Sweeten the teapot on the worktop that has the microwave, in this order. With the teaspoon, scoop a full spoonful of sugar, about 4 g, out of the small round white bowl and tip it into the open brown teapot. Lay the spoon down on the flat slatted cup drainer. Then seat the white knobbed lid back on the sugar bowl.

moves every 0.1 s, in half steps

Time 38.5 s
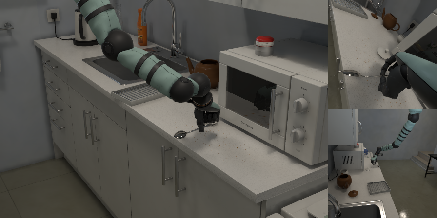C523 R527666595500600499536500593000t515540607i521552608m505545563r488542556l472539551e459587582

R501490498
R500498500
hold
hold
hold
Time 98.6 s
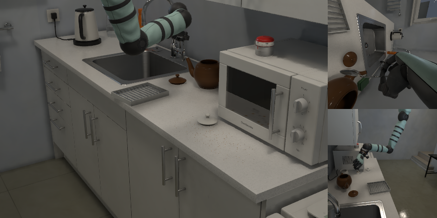C523 R515620729557569544434507575000t515541608i521551609m505545562r488543556l472540551e468595624

R424516464464536533500
R421530465464534533500
R423542466464534533500
R426554465464534533500
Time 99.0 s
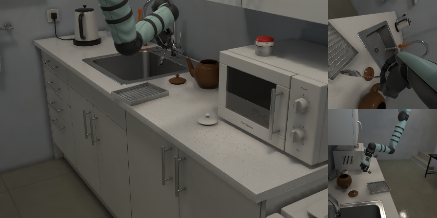C523 R497628719544589509453514587000t515541608i521551609m505545562r488543556l472540551e464595626

R431568468464532533500
R435582468468530531500
R441588471470528527500
R446594474473524524500
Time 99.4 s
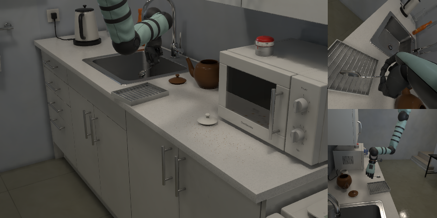C523 R483646711522595479469527591000t515541608i521551609m505545562r488543556l472540551e462595628

R459588483480520521500
R468584483485514515500
R482568491494508508500
R492554494
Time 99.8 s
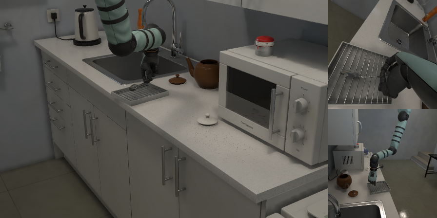C523 R476663708510594468475534591000t515541608i521551609m505545562r488543556l472540551e458596627

R500536500500500500500
R500524500
R502514501
R498508499
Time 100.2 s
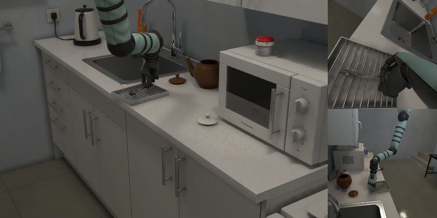C523 R476668708510594468475534591000t515541608i521551609m505545562r488543556l472540551e457596626

hold
hold
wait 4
Rt503508496i500493496
Rt501502499i500498499
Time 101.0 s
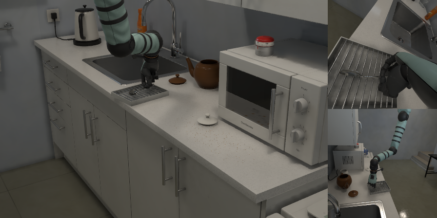C523 R476668708510594468475534591000t515541608i521551609m505545562r488543556l472540551e457596626

Rt500499500i500501500
R500498500
Rt500499500
Ri500501499
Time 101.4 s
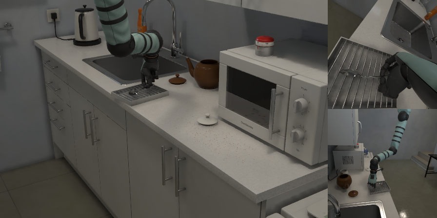C523 R476668708510594468475534591000t515539608i521553609m505545562r488543556l472540551e457596626

Rt500497500i500503500
Rt501492501i501508500m500499504r500499503l500499503
Rt501488501i501512500m500498507r500497506l501498505
Rt501491500i501509500m500499509r500498507l501498506
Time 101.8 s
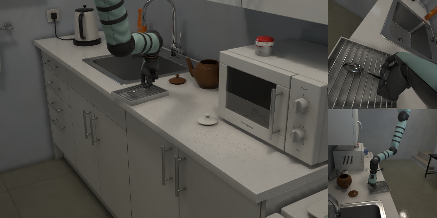C523 R476668708510594468475534591008t516530609i522563609m505543567r488541560l473539554e457596626

Rt500496499r500498506l500499505
Rm500501505r500500505l500499504
hold
Rm500500502r500500502
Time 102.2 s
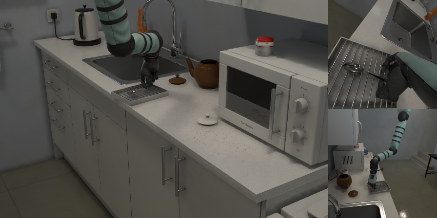C523 R476668708510594468475534591011t516528608i523565609m505544573r489540566l473537559e457596626

R500498500
hold
R500498500
R499496502
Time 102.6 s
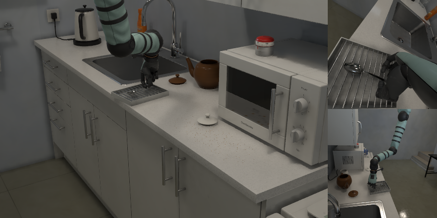C523 R476668708510594468475534591011t516528608i523565609m505544574r489540566l473537559e457596626

R501494503
R500490504
R498482504
R499468502
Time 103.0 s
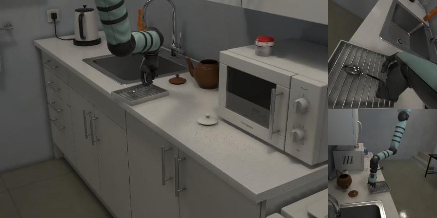C523 R476664709510594468475534591011t516528608i523565609m505544574r489540566l473537559e457596627

R500454500
R501444498
R501440498
R504450497
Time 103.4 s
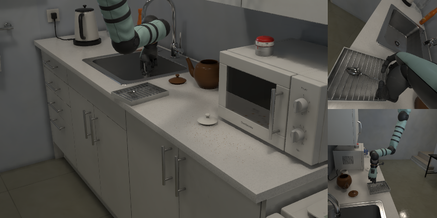C523 R476652708511594469475533591011t515528608i523565609m505544574r489540566l473537559e461595630

R504472497
R501492498
hold
hold
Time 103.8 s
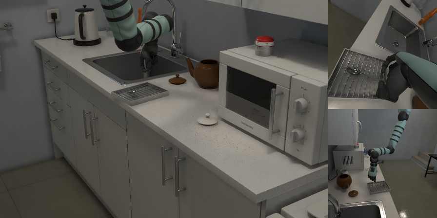C523 R476650708510594468475533591011t515528608i523565609m505544574r489540566l473537559e463593633

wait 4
Ri500500501
Rt500497505i500505507m500500505
Rt499485513i501518515m500504523
Rt499471516i503532515m500526544
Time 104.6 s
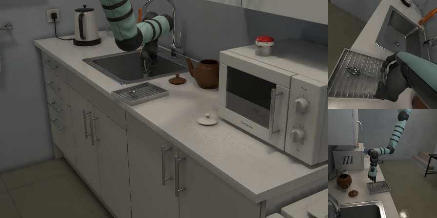C523 R476650708510594468475534591019t515524614i523572617m505543582r489540566l473537559e463593633

Rt500465510i503533508m500551545
Ri502519501m500558527
Ri501508498m500535507
Rt500495499m500518499
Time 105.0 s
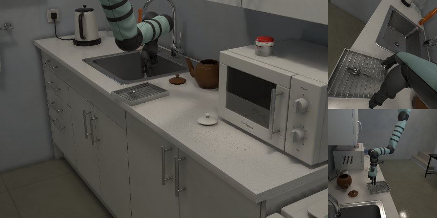C523 R476650708510594468475534591096t515490624i526603625m505600626r489540566l473537559e463593633

hold
hold
R514500482504514502500t500505501i500496501m500498500
R530500461506528506500t500509501i499492501m500494500
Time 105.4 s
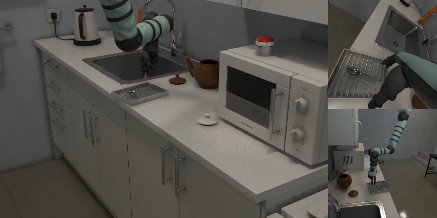C523 R477649707508595469479532592096t515489623i526604625m505606625r489540566l473537559e463594631

R547504437510544507500t500512501i499490501m500491500
R558504424514556507500t500512500i499490500m500490500
R559506414515560506500t500511500i499490500m500489500
R562504417514562503500t500511500i499489500m500489500
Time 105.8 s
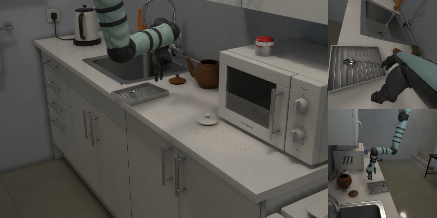C523 R489651691492597478515523596074t515504624i525591625m505594625r489540566l473537559e456599613

R559504418513562500500t500511500i499489500m500489500
R559504418514562499500t500511500i499489500m500489500
R557504417511562497500t500510500i499490500m500489500
R558504420508562493500t500503500i500495500m500495500
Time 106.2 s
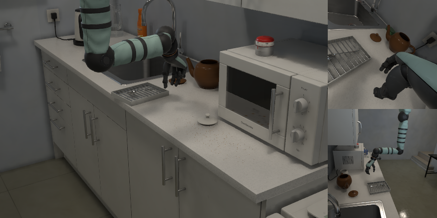C523 R501652674484599494558514580047t515516624i523577626m505580625r489540566l473537559e440601598

R554504424506558492500t500502500i500496500m500495500
R551506425502556492500t500499500m500499500
R552506428500556491500t500507499i500495499m500496499r500500499l500500499
R549506429500556491500t500501500i500499500m500498500r500501500l500500501
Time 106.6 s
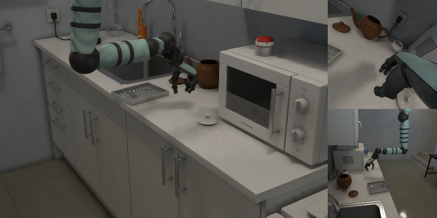C523 R513653658489599504588508547041t515519624i523573625m505576625r489540566l473537559e430599590

R548508430498554492500t500504500i500498500m500498500r500500499l500501500
R549508433495554493500t500499501i500502501r500500501l500500501
R552508432493556492500i500501500
R551508430490560493500
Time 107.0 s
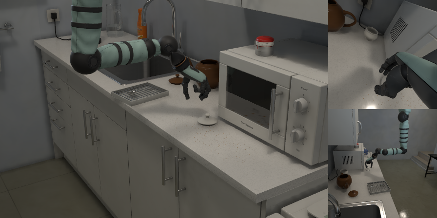C523 R524654642496600506600504507038t515521625i523573626m505574625r489540566l473537560e433600590

R551508430488560496500
R542508446490548497500
R531506462492534498500
R515504481493518501500
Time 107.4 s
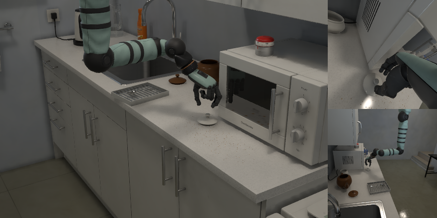C523 R533655629500600502595501470038t515520625i523573625m505574625r489540566l473537560e442601599

R507500495496508500500
hold
hold
hold
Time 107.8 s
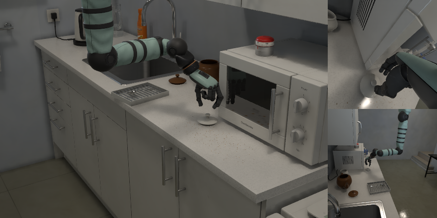C523 R534655628500600500594500466038t515520625i523573625m505574625r489540566l473537560e444601600

hold
hold
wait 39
R501514503500508500500
R503530504500518500500
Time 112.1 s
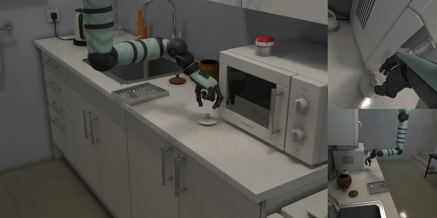C523 R534657629500600500593500464038t515520625i523573625m505574625r489540566l473537560e444601601

R503538504500518500500
R501540503500514500500
R499532502500508500500
R499520502
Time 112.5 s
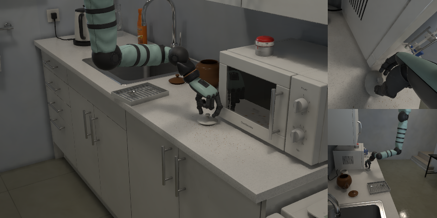C523 R534665629500600500589500454038t515520625i523573625m505574625r489540566l473537560e447601604

R500510500
hold
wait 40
Rt500502500i500498500
Rt500506500i500495500m500496501
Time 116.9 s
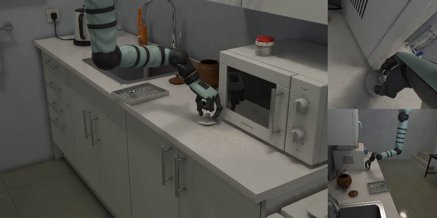C523 R534666629500600500589500454038t515520625i523573625m505574625r489540566l473537560e447601603

hold
Rt500506500i500495500m500495500
Rt500505500i500495500m500494500
Rt500505500i500495500m500494500
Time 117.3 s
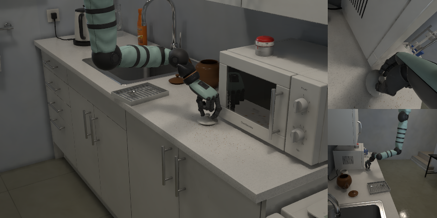C523 R534666629500600500589500454025t515528625i522567625m505568626r489540566l473537560e447601603

Rt500505500i499495500m500494500
Rt500505500i499495500m500494500
Rt500505500i499495500m500494500
Rt500501500i499494500m500499500
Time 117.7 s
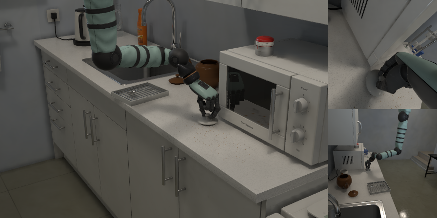C523 R534666629500600500589500454014t515532625i522561626m505562626r489540566l473537560e447601603

Rt500503499i500499500m500498499
Rt501509498i500497499m500496498r500500499l500500499
Rt501514496i500496498m500493497r500500497l500500497
Rt501513496i500495498
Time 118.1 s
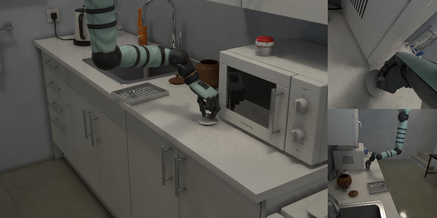C523 R534666629500600500589500454013t515533625i522560626m505561626r489540565l473537559e447601603

Ri500494498m500493497r500500497
Rr500500497l500500498
Rr500500497l500500498
hold
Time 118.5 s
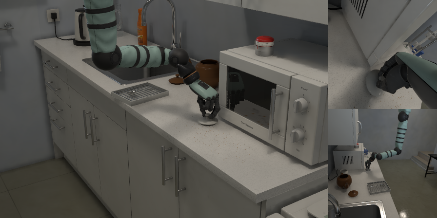C523 R534666629500600500589500454012t515533625i522560625m505561626r489540561l473537555e447601603

Rr500500497l500500498
hold
R495492504500496500500r500501497l500501498
R485478512500490500500
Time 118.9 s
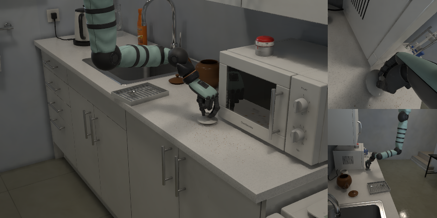C523 R534665630500600500590500456012t515533625i522560625m505561626r488541558l473538553e446601603

R474464523500480500500
R471458534500470500500r500501499l500501498
R470456540500462500500
R473456542500456500500t501513496i499493498m500492497r500501499
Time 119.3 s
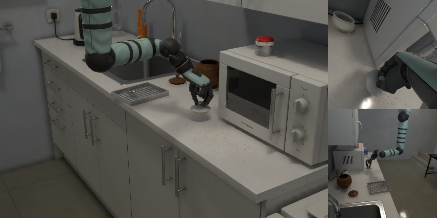C523 R527655638500600500598500480012t515533625i522560625m505561626r488542557l473539551e442601598

R488458544500452500500t501514496r500501499l500501499
R510464549502452501500t501516495i499492497m500491496
R533470554502456501500m500491497l500501500
R552476559502462501500
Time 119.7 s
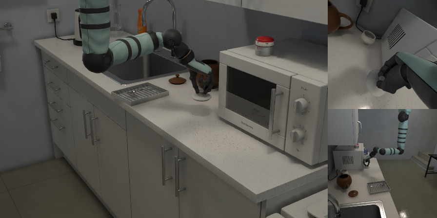C523 R531648649500600500599500515012t515533625i522559625m505561626r488543556l472540551e441601597

R567482565502468501500
R575488567500472500500
R577492568500478500500
R580494567503482499500
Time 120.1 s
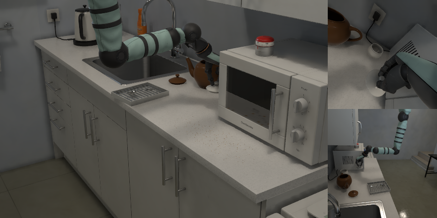C523 R547646664500600499594501534012t515533625i522559625m505561626r488543556l472540551e452600607

R582494568503484499500
R583496566502486501500
R583496566503488499500
R581498565503488499500
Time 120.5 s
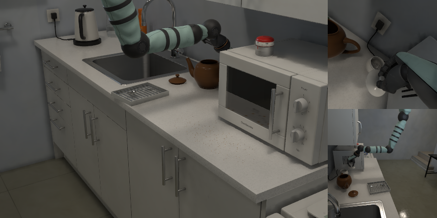C523 R565645679500600499589501545012t515533625i522559625m505561626r488543556l472540551e470595619

R579500565502488501500
R580498563500490500500
R564498550501492498500
R533498527
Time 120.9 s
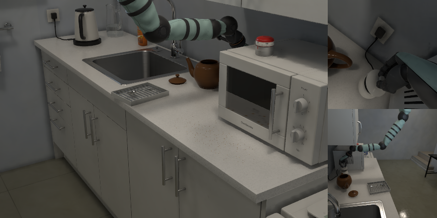C523 R579645691500600499586501552012t515533625i522559625m505561626r488543556l472540551e488585629

R511502506
Rt502514496i500494498m500492496
Rt502512497i500495499m500493497
hold
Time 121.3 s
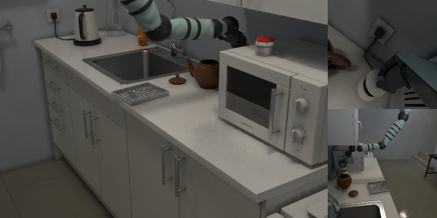C523 R580645691500600500586500551012t515533625i522560625m505561626r488543556l472540551e489584630

R500500500
R500506500t501512496
R500516500
R500522500
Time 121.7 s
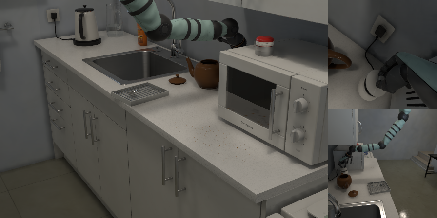C523 R580647691500600500586500551012t516533625i522560626m505561626r488543556l472540551e489584630

R500522500
R500518500
R500514500
R500510500
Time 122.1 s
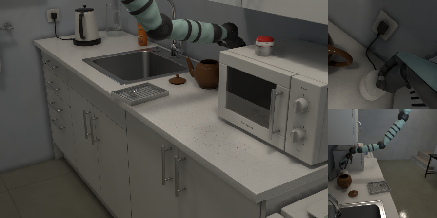C523 R580651691500600500586500551012t516533625i522560626m505561626r488543556l472540551e490583630

R500506500
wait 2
Rt500510497i500496498m500495498
Rt500504499i500498499m500498499
Rt500499500i500501500m500501500
hold
Rt500499500i500501500m500501500
Rt500499500i500501500m500501500
Rt500497500i500503500m500503500
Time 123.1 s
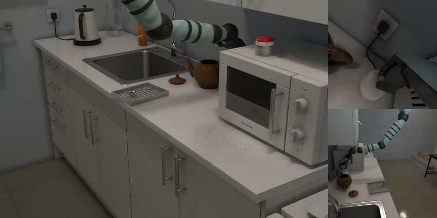C523 R580652691500600500586500551016t515531625i522561626m505563626r488543556l472540551e490583631

Rt500494500i501507500m500506500r500499502l500499502
Rt500492500i501509500m500508500r500499505l500499504
Ri501508500r500499505l500499504
Rr500499505l500499505
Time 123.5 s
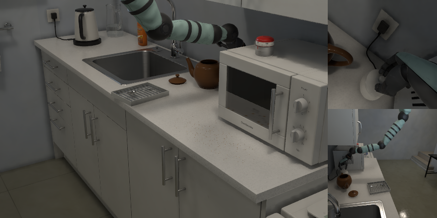C523 R580652691500600500586500551031t515524625i523570626m505570626r488542560l473539554e490583631

Ri500501500r500499505l500499504
Rm500500499r500499505l500499504
Rm500500499
hold
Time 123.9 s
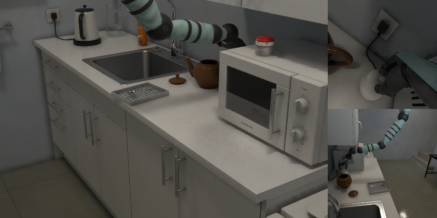C523 R580652691500600500586500551034t515522625i523571626m505571625r489540566l473538559e490583631

hold
R500498500
R497478496
R492456494
R480444487
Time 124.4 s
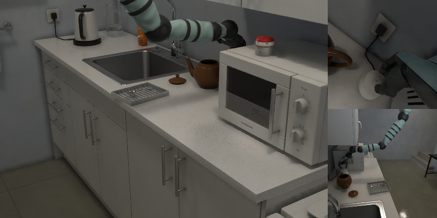C523 R579647690500600500586500551034t515522625i523571626m505571625r489540566l473538559e488585629

R464440479
R450438471
R446438469
R462458478
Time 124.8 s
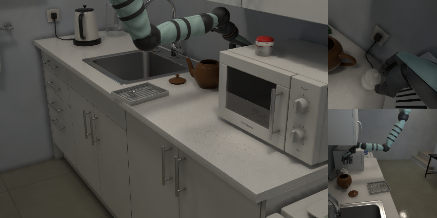C523 R569633685501600500586500551034t515522625i523571626m505571625r489540566l473538559e478591623

R483482489
hold
hold
hold
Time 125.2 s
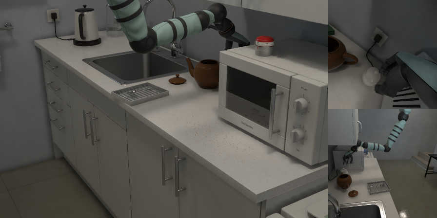C523 R567631683500600500586500551034t515522625i523571626m505571625r489540566l473538559e477592622

R481506490
R458514478
R442520469
R440514468
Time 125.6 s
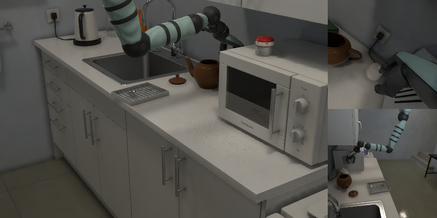C523 R559633679500600500586500551034t515522625i523571626m505571625r489540566l473538559e469596618

R437508469
R441506471
R463502480
R486502493
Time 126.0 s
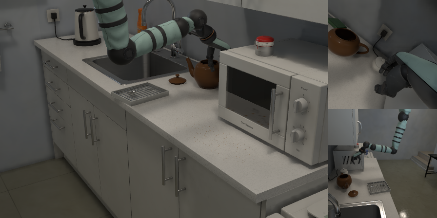C523 R547634673500600500586500551034t515522625i523571626m505571625r489540566l473538559e459599611

hold
hold
R500500500
hold
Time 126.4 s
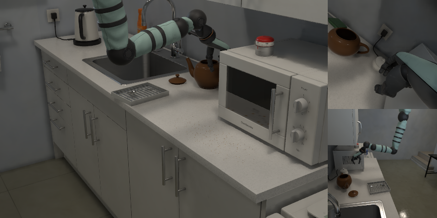C523 R547634673500600500586500551034t515522625i523571626m505571625r489540566l473538559e458599611

hold
hold
hold
hold
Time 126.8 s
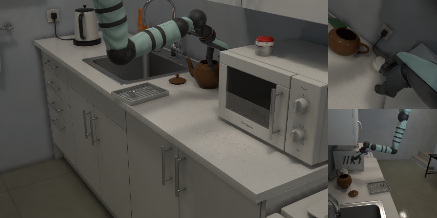C523 R547634673500600500586500551034t515522625i523571626m505571625r489540566l473538559e458599611

done
